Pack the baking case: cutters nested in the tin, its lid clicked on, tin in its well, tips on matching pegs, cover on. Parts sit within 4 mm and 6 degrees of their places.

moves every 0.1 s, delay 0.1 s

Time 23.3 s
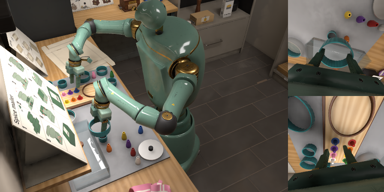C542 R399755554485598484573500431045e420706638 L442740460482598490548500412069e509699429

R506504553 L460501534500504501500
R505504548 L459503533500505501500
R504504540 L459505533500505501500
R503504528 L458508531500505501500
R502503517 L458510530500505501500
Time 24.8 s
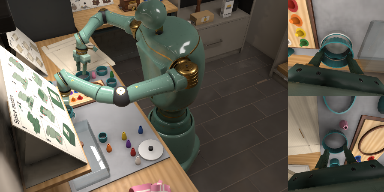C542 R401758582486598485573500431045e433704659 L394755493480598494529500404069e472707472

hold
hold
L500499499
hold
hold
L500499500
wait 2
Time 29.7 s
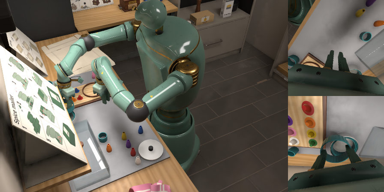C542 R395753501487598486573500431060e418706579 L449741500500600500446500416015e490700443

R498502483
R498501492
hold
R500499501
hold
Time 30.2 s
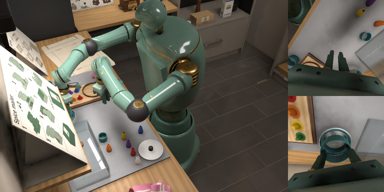C542 R394754492486598486573500431060e422706569 L449741500500600500446500416015e490700443

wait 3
L501499501
R500500501
hold
L500500501
R501499500
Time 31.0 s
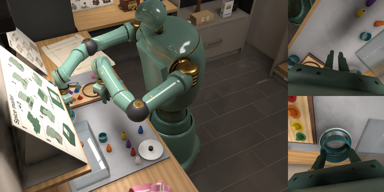C542 R393755492486598485573500431060e422706570 L449741500500600500446500416015e490700443

hold
R501501500
R502504500
R503508500
R502510500
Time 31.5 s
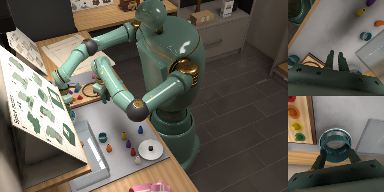C542 R394755492486598485573500431060e422706570 L449742500500600500446500416015e490700443

R501512500
R500514500
R500514501
R501513501
R501510500
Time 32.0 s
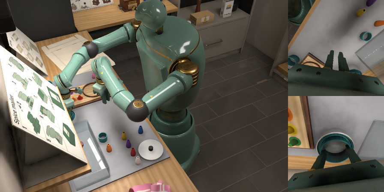C542 R394763492486598485573500431060e423710570 L449742500500600500446500416015e490700443

R500508500
R500505500
hold
hold
R501499500499500500490
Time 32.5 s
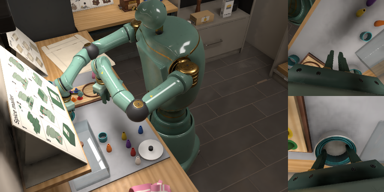C542 R394767492486598485573500431060e423712570 L449742500500600500446500416015e490700443

R501499500499500500490
R500499501500500500500
hold
hold
R501494500
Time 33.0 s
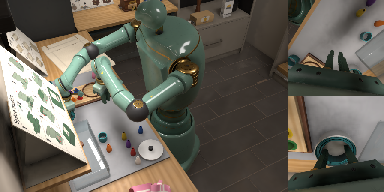C542 R394767492486598485573500431050e423712570 L449742500500600500446500416015e490700443

R501488500500500500497
R500479500
R498473503
R491477516500503500500
R482486530500505500489
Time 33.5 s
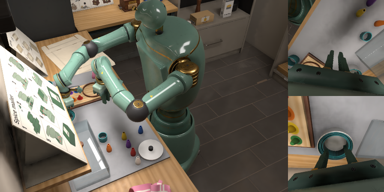C542 R394758492486598485573500431047e422708571 L449742500500600500446500416015e490700443

R475493539500506500500
R472496544500506500500
R471498546500506500500e488497536
R471500546500506500500
R471501546501506500500
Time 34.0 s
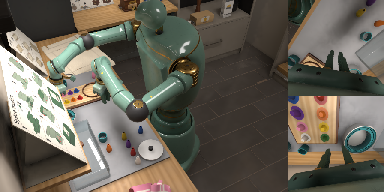C542 R380754513484598486565500424036e415707588 L449742500500600500446500416015e490700443

R472501545501506499500
R472501545500506500500
R471502546500506500500
R471503546500506500500
R472504544500507500500
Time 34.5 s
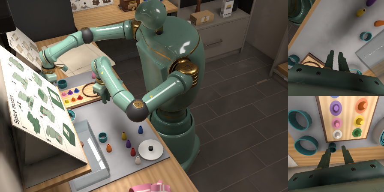C542 R364755538483598488556500417036e413707605 L449741500500600500446500416015e490700443

R476504539501507500500
R480504533501506500500
R486503523500505501500
R491502514500503501500
R496500507
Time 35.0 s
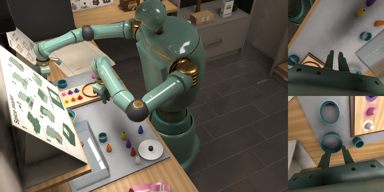C542 R351758557482598490546499411036e414708613 L449742500500600500446500416015e490700443

hold
hold
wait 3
R501500499
hold
hold
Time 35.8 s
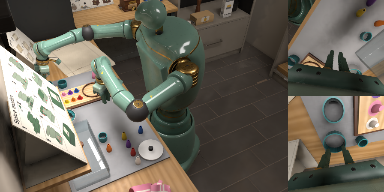C542 R350758558482598490545500411036e414708613 L449742500500600500446500416015e490700443

R500499500
hold
R501500501
R503501504
R504505504
R502509502
R501513500
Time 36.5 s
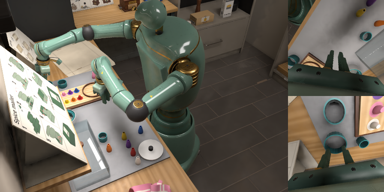C542 R351759559482598490545500411036e414709615 L449741500500600500446500416015e490700443

R500515500
R501515500
R501511500
R501506500500501500517
hold
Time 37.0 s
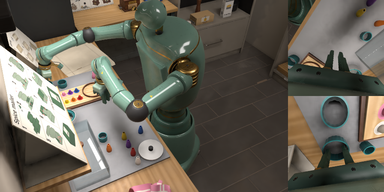C542 R351767559482598491545500411036e414712614 L449742500500600500446500416015e490700443

hold
hold
R500499501
R500497501
R500493500
R501488500
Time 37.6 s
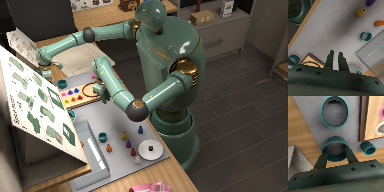C542 R351767559482598491545500410051e414713614 L449742500500600500446500416015e490700443

R503484497500498500500
R506482491500496500500
R512481481500495500500
R518481470500495500500e498489490
R523483463500495500500
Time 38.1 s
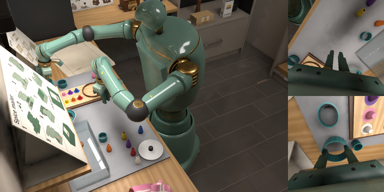C542 R355758553482598490550500413050e414709614 L449742500500600500446500416015e490700443

R526488459500495500500
R527492458500494500500
R527493457500494500500
R528494456500494500500
R528496457500495500500
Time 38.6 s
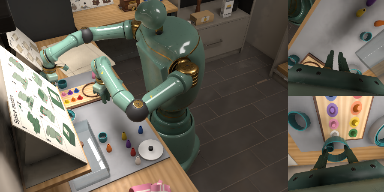C542 R369753531483598488558500419050e413706603 L449742500500600500446500416015e490700443

R528498457500495500500
R527499457499495500500
R527500457499494500500
R528501457500494500500
R526502459500495500500
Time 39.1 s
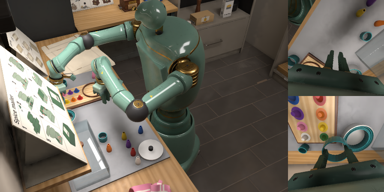C542 R384752507485598486566500425050e416705585 L449742500500600500446500416015e490700443

R522503465499495500500
R517503474499495500500
R512502484500496500500
R507501491
hold
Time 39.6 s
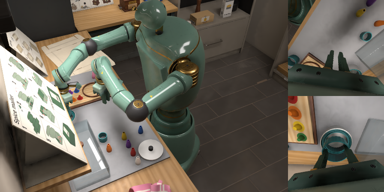C542 R394754492486598485572500431050e422706571 L449742500500600500446500416015e490700443

R501499500499499501500
hold
R500499501500500500500
hold
hold
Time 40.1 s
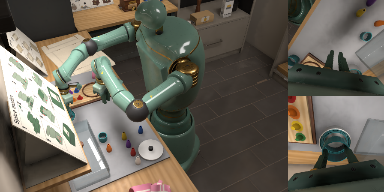C542 R394754492486598485573500431050e422706570 L449742500500600500446500416015e490700443

hold
R501503500
R501507500
R501510500
R500511501
R500513501
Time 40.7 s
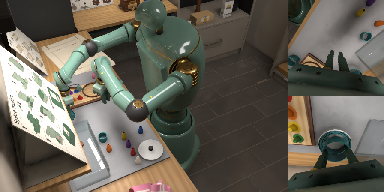C542 R394758492486598485573500431050e422708570 L449742500500600500446500416015e490700443

R501514500
R501514500
R500512501
R500509501
R501507501
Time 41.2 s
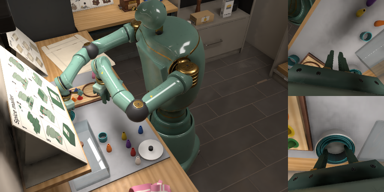C542 R394765492486598485573500431050e423712570 L449742500500600500446500416015e490700443

R501503500
R500500500
hold
R500499500500500500490
R500499500500500500490
R501499500500500500490
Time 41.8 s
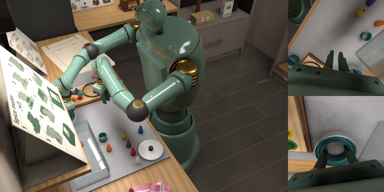C542 R394766492486598485573500431049e423713570 L449742500500600500446500416015e490700443

hold
hold
R500495500
R500489500
R500479500
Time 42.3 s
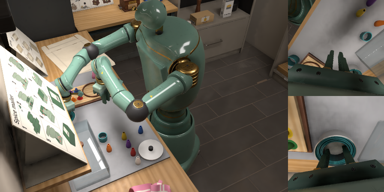C542 R394766492486598485573500431039e423712570 L449742500500600500446500416015e490700443

R501473502500499500500
R504478509500492500500e492488513
R506488516500485500487
R508494522500481500500
R509497524500481500500
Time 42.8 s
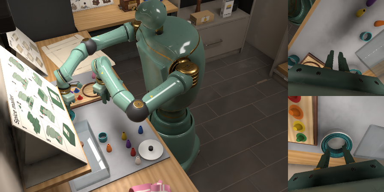C542 R395756495487598483580500440036e420707575 L449741500500600500446500416015e490700443

R510497525500481500500
R510498525500481499500
R510499526501481499500
R510499526501481499500
R510499526500481499500
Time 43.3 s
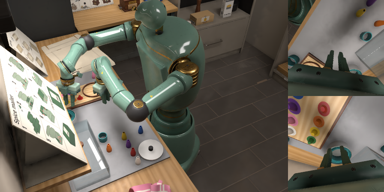C542 R400754509494598480596500472026e415710591 L449742500500600500446500416015e490700443

R510499526500481499500
R510499526500480500500
R510500525501480500500
R511500526501481499500
R510500526500481499500
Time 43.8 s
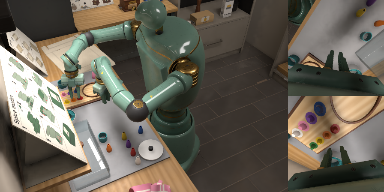C542 R405754523501598479600501508026e414712605 L449742500500600500446500416015e490700443

R510500526500481500500
R510500526501481500500
R510499526501481499500
R510500526500481499500
R510501526500481500500
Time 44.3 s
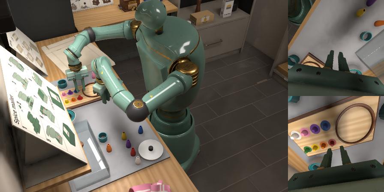C542 R411754538509598481589500545026e416714621 L449742500500600500446500416015e490700443

R510500526500481500500
R510500526501481499500
R509500526501481499500
R509500526500481500500
R510500526500481500500
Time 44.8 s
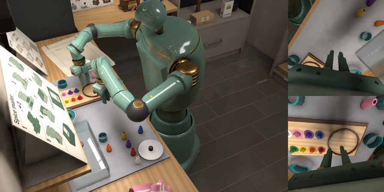C542 R415754551515598485570500571026e418714630 L449742500500600500446500416015e490700443

R510501527501482500500
R509501526501482500500
R509501526500481499500
R509500527500481499500
R509500527500481500500
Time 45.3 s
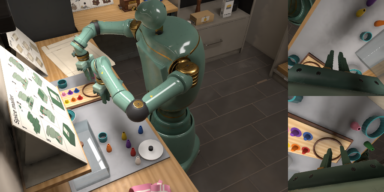C542 R420755565519598491541501591026e423714641 L449742500500600500446500416015e490700443

R509501526501481500500
R509501526501482500500
R509501526500482499500
R508501526500481499500
R508502527501481500500
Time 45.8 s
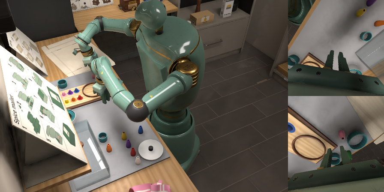C542 R424755580521598498506501600026e428712651 L449742500500600500446500416015e490700443

R509502526501481500500
R509502525500481500500
R507502523500482500500
R506502519500482500500
R505502513501485499500
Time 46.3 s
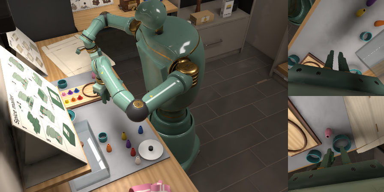C542 R428757594520598506471500596026e436709661 L449741500500600500446500416015e490700443

R503501508501490500500
R501501504500495500500
hold
hold
hold
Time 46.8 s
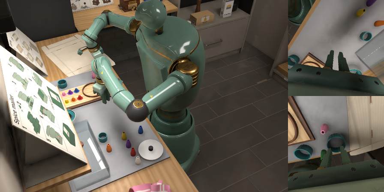C542 R430758598519598509455500589026e438708663 L449741500500600500446500416015e490700443

R502504502
R503508503
R502513502
R501516500
R501516500
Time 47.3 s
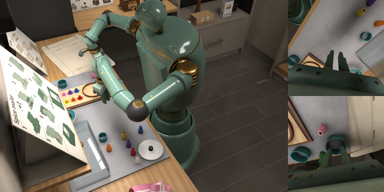C542 R430762598519598509455500589026e439709663 L449741500500600500446500416015e490700443

R501513500
R500509500
R500506500500500500517
hold
hold
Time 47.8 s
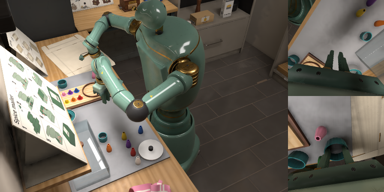C542 R430768598519598509455500589042e439711663 L449741500500600500446500416015e490700443

hold
hold
R500497500
R500493500
R501485501
R501478501
